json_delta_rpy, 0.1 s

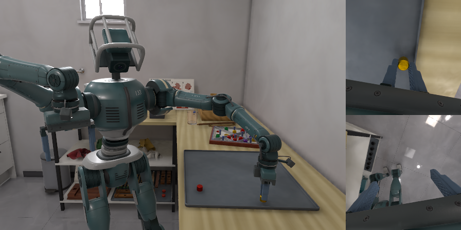R 383 -291 291, 0 0 -100, 0 -100 0, 110. L 610 333 46, 0 0 -100, 69 -72 0, 24. Base. Camera 1091 -431 583, -79 55 -26, 57 82 1

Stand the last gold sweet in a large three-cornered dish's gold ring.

{"left": {"position": {"x": -10.6, "y": 7.8, "z": 16.5}, "grip": 0.21}}
